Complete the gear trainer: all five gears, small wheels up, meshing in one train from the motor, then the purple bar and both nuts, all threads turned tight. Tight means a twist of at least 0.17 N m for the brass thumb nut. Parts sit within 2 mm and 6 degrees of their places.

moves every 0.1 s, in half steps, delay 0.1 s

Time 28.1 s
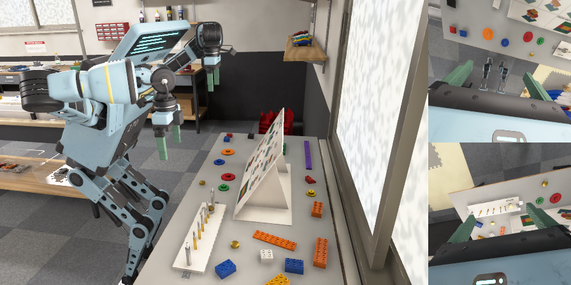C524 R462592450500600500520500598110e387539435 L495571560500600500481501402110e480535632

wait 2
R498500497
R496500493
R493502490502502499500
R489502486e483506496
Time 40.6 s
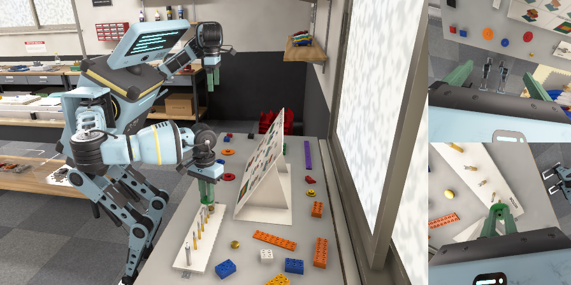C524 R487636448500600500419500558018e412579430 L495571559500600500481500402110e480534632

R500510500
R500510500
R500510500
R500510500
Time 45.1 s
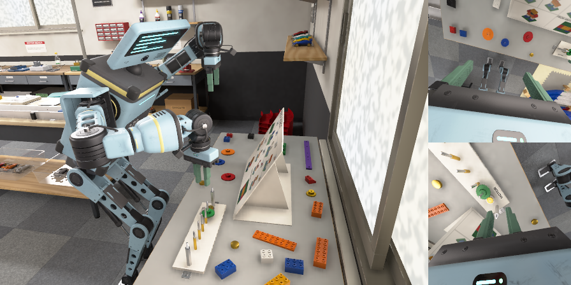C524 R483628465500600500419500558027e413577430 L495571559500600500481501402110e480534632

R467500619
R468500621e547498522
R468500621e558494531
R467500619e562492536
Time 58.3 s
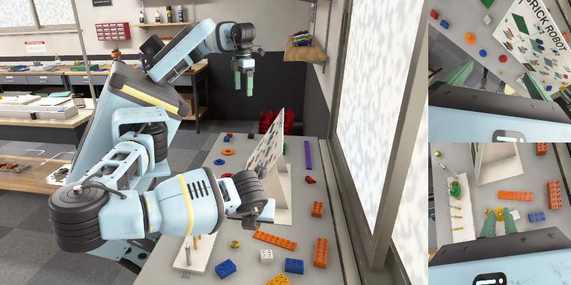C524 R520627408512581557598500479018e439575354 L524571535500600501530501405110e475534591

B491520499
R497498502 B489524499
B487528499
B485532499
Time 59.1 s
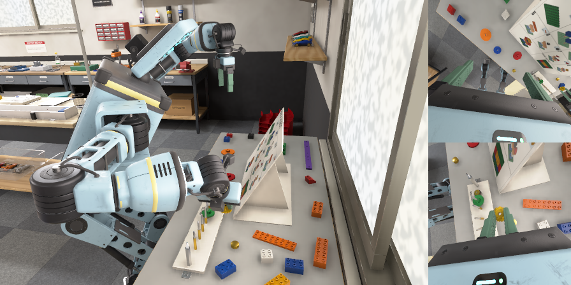C524 R501627428514581557597500477018e421575372 L506571555500600501529500404110e459534610

B485532498
B486529498
B488525499
B491521500
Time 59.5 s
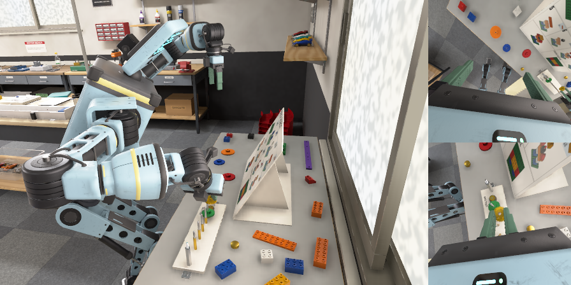C524 R490626439514581557597500476018e410575384 L496571565500600500529500404110e449534621

B493516500
B495510499
hold
hold
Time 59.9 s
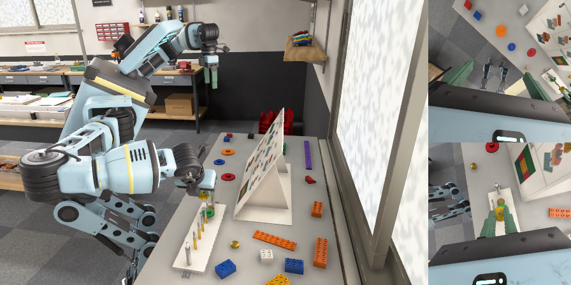C524 R485626444514581557597500476018e404575390 L492571571500600500529500404110e444534627

hold
hold
hold
hold
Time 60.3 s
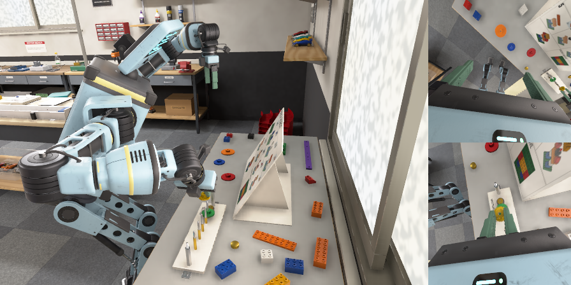C524 R486627443514581557597500476018e404575390 L492571570500600500529500404110e444534627

hold
hold
R500508493
R500518488
R502520496
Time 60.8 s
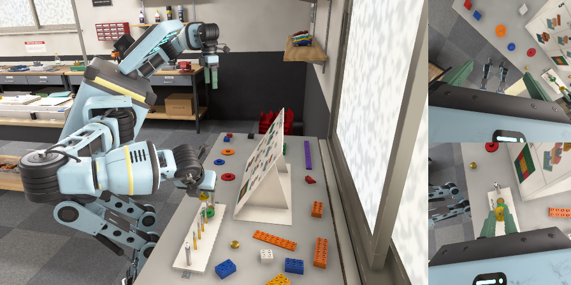C524 R486627443514581557597500476018e404575390 L492571570500600500529500404110e444534627

R503518505
R500512507500498500500
hold
R500500500
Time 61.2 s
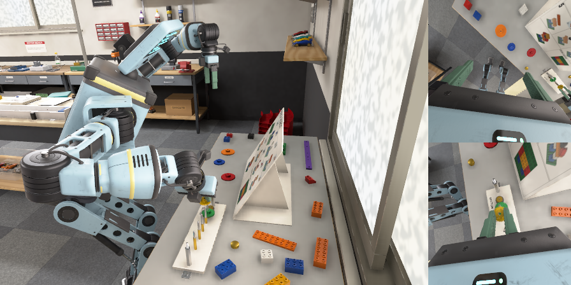C524 R486631443513581557597500477018e405575390 L492571570500600500529500404110e444534627

hold
hold
R501504497500498500500
R500508496500494500500
R500510496500492500500
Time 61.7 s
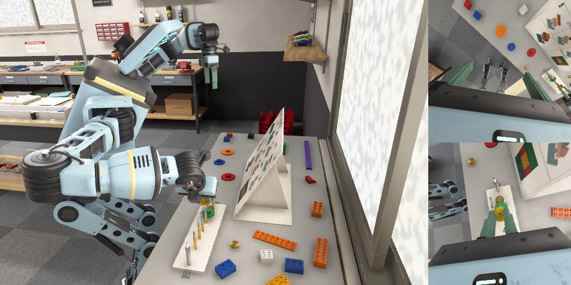C524 R486632443513581557598500478018e405575390 L492571570500600500529500404110e444534627

R500510496500492500500
R499508498
R500506500
R500508500
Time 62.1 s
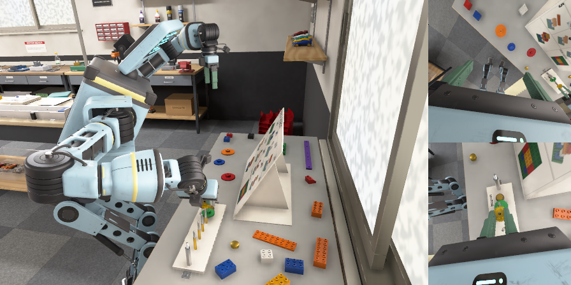C524 R486634442510581558598500483018e407575390 L492571570500600500529500404110e444534627

R500510500
R500512500
R500512500
R500510500
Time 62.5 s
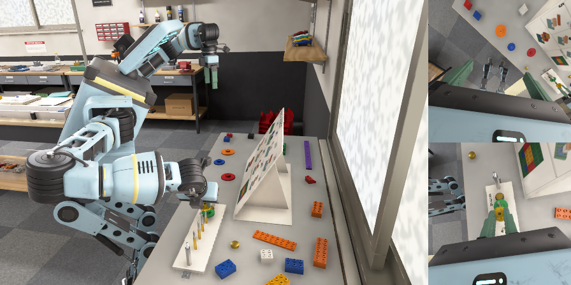C524 R486636442510581558599500483018e407575389 L492571570500600500529500404110e444534627

R500510500
R500512500
R500512500
R500510500
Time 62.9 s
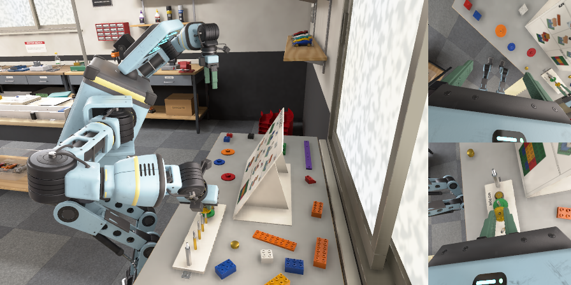C524 R486638442510581558598500483018e408575389 L492571570500600500529500404110e444534627

R500510500
R500512500e503510501
R502512499e502506499
R502510499e502500499
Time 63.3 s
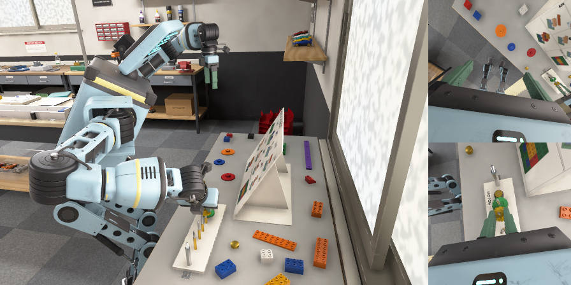C524 R486641442510581558599500483018e408576389 L492571570500600500529501404110e444534627

R500510500e503502501
R500512500e503506501
R500510500e504498500
R500512500e504498500
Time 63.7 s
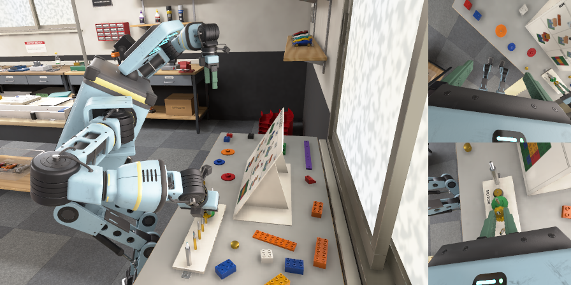C524 R486643442510581558599500483018e409577389 L492571570500600500529500404110e444535627

R502512499
R502512499
R500510500
R500500500
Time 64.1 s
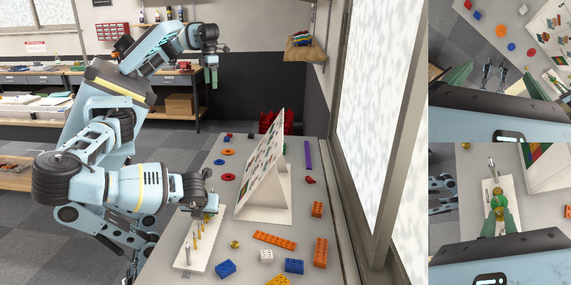C524 R486645442510581558599500483018e410576389 L492571570500600500529500404110e444534627

hold
hold
hold
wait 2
R502500499500500500510
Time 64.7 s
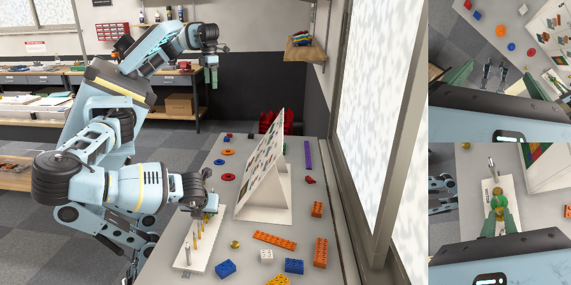C524 R486645442510581558598500483018e410576389 L492571570500600500529500404110e444534627

R502500499500500500509
hold
R496488491
R495468477500500500506
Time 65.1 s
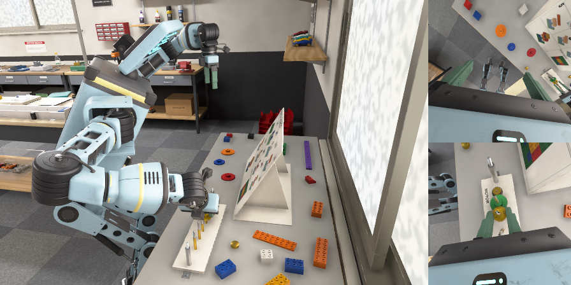C524 R486645442510581558599500483027e410576389 L492571570500600500529500404110e444534627

R494442466
R494422461499498498500e467496505
R503428498495492496500e491500501
R518454560491486494500e533498495
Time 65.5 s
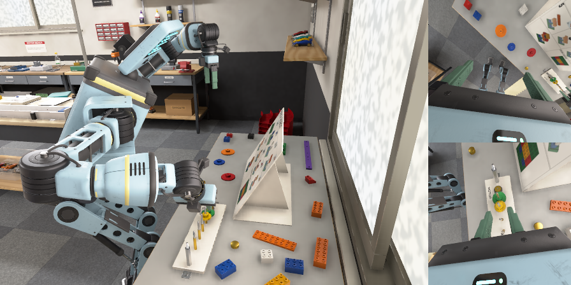C524 R485631435511581557599499484033e404575390 L492571570500600500529500404110e444534627

R526478600484476489500e572498494
R528494610477466484500e595500496
R528500610474458481500e615504502
R527502609471454481500e635510513
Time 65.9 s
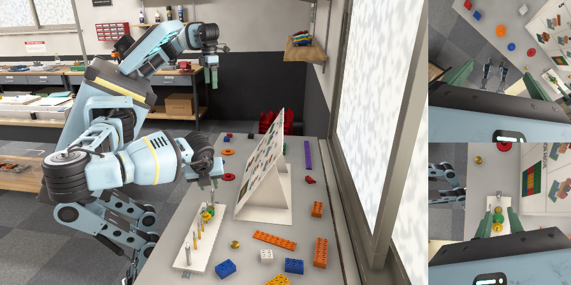C524 R490627456507588547599488506033e417575389 L492571570500600501529501404110e444534627

R527502609472452482500
R527502609471452485500
R526504607471450488500
R527502609472448490500
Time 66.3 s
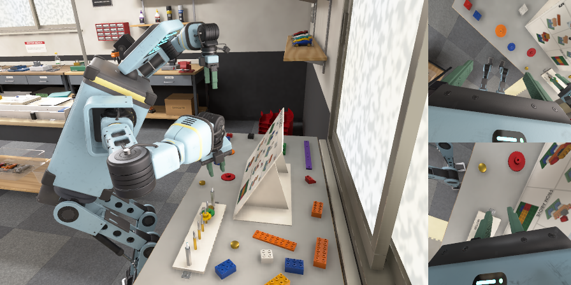C524 R496628480505596528588482545033e450578395 L492571570500600501529501404110e444534627

R527506609474448493500e642506608
R526514607473448496500e626500625
R525530601477452498500e600508621
R522550593481460500500e576518613
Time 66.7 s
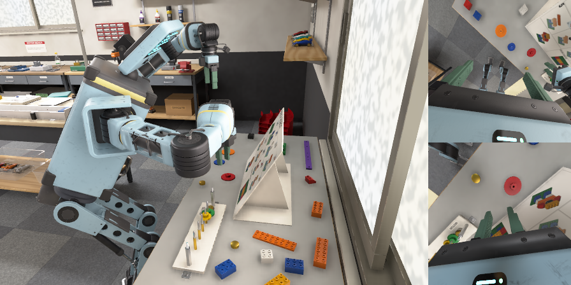C524 R502630503501600510562492578033e481580419 L492571570500600501529501404110e444534627

R516564568486470500500e549524590
R510570541490482499500e526530559
R506562520497492499500e509528525
R502548506500496500500e502520511
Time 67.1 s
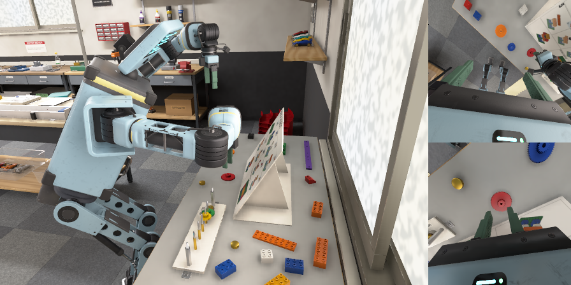C524 R506644516500600499546500589033e493585439 L492571570500600501529501404110e444534627

R501526502
R498510501
R500502500
hold
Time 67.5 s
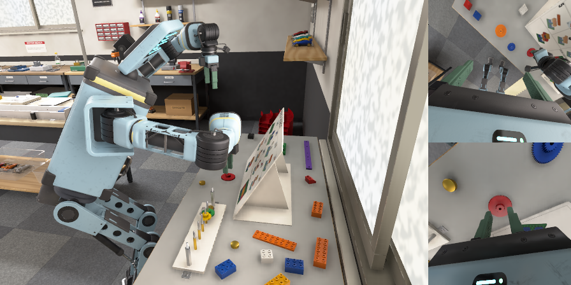C524 R506649517500600500545500589033e494588441 L492571570500600500529500404110e444534627

hold
R500506500
R500516500
R501522502
R501522502
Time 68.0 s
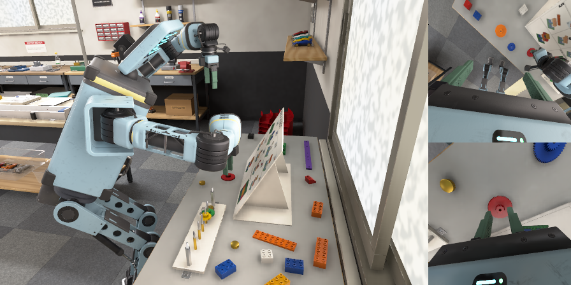C524 R506651517500600500545500589033e494589440 L492571570500600500529500404110e444534627

R500520500
R500516500
R501510502
R500506500
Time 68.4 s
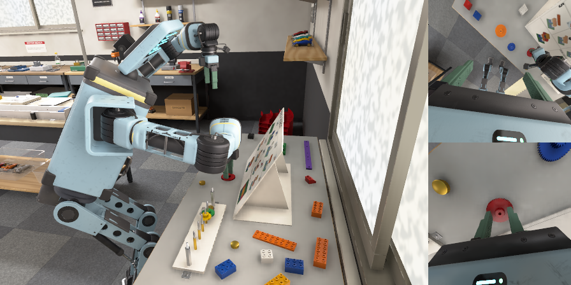C524 R506655517500600500545500589033e493591441 L492571570500600500529500404110e444534627

R500504500
hold
hold
R498500501500500500476
hold
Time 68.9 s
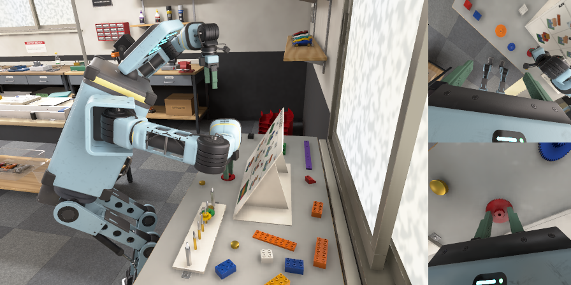C524 R506656517500600500545500589033e493591441 L492571570500600500529500404110e444534627

R500500500
hold
hold
hold
R500474500
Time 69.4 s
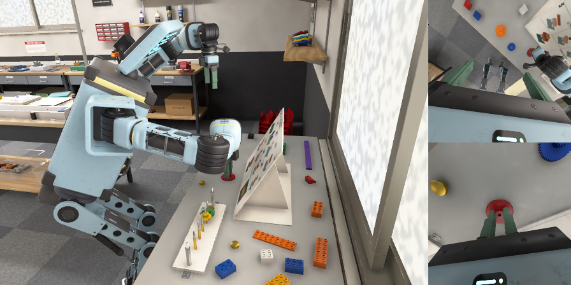C524 R506656517500600500545500589018e493591441 L492571570500600500529500404110e444534627

R499446498
R497418488500496500500
R493404474500490500500e494450476
R485408448500478500500
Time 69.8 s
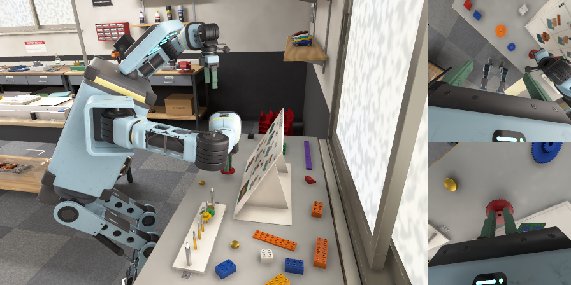C524 R506645516500600500544500590018e493587439 L492571570500600500529500404110e444534627

R478426421498468501500
R474454400498460501500
R472476390498452501500
R471492385498450501500
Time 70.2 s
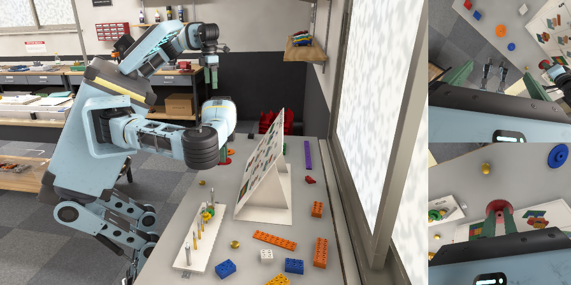C524 R501628497501600500518500598018e481579419 L492571570500600500529500404110e444534627

R470498384498450501500
R468502385500452500500
R468502385500452500500
R471500385498450501500
